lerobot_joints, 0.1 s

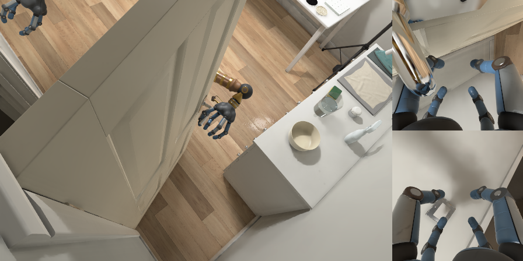R joints 23 95 -107 100 33 -69 7, 877 -2 1167, 82 0 -58, 0 100 0, 90, tips 0 -55 179, 54 0 178, 0 54 178, -54 0 178. L joints 48 37 61 79 32 -104 -60, 385 911 975, 88 11 -46, -35 -52 -78, 90, tips 0 55 179, 56 0 179, 0 -55 179, -55 0 179. Torso joints 453. Camera 927 1149 2245, -35 -20 -92, -77 62 16
{"right_j1.pos": 22.8, "right_j2.pos": 94.7, "right_j3.pos": -107.0, "right_j4.pos": 100.0, "right_j5.pos": 33.3, "right_j6.pos": -69.0, "right_j7.pos": 7.0, "right_grip.pos": 46, "right_thumb_x.pos": 0.0, "right_thumb_y.pos": -55.1, "right_thumb_z.pos": 178.8, "right_index_x.pos": 54.3, "right_index_y.pos": 0.0, "right_index_z.pos": 178.4, "right_middle_x.pos": 0.0, "right_middle_y.pos": 54.3, "right_middle_z.pos": 178.4, "right_ring_x.pos": -54.3, "right_ring_y.pos": 0.0, "right_ring_z.pos": 178.4, "left_j1.pos": 48.4, "left_j2.pos": 37.0, "left_j3.pos": 61.0, "left_j4.pos": 79.0, "left_j5.pos": 31.7, "left_j6.pos": -103.6, "left_j7.pos": -60.3, "left_grip.pos": 46, "left_thumb_x.pos": 0.0, "left_thumb_y.pos": 54.6, "left_thumb_z.pos": 178.6, "left_index_x.pos": 55.5, "left_index_y.pos": -0.4, "left_index_z.pos": 178.5, "left_middle_x.pos": 0.0, "left_middle_y.pos": -54.7, "left_middle_z.pos": 178.5, "left_ring_x.pos": -54.8, "left_ring_y.pos": 0.0, "left_ring_z.pos": 178.5, "t1.pos": 453.5}

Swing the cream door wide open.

{"right_j1.pos": 22.8, "right_j2.pos": 94.6, "right_j3.pos": -107.0, "right_j4.pos": 100.0, "right_j5.pos": 33.3, "right_j6.pos": -69.0, "right_j7.pos": 6.9, "right_grip.pos": 46, "right_thumb_x.pos": 0.0, "right_thumb_y.pos": -54.7, "right_thumb_z.pos": 178.2, "right_index_x.pos": 54.7, "right_index_y.pos": 0.0, "right_index_z.pos": 178.5, "right_middle_x.pos": 0.0, "right_middle_y.pos": 54.7, "right_middle_z.pos": 178.5, "right_ring_x.pos": -54.7, "right_ring_y.pos": 0.0, "right_ring_z.pos": 178.5, "left_j1.pos": 56.7, "left_j2.pos": 42.3, "left_j3.pos": 55.3, "left_j4.pos": 68.9, "left_j5.pos": 27.8, "left_j6.pos": -101.8, "left_j7.pos": -68.7, "left_grip.pos": 46, "left_thumb_x.pos": 0.0, "left_thumb_y.pos": 54.4, "left_thumb_z.pos": 178.5, "left_index_x.pos": 52.6, "left_index_y.pos": -0.2, "left_index_z.pos": 178.1, "left_middle_x.pos": 0.0, "left_middle_y.pos": -54.3, "left_middle_z.pos": 179.1, "left_ring_x.pos": -54.3, "left_ring_y.pos": 0.0, "left_ring_z.pos": 179.1, "t1.pos": 453.5}
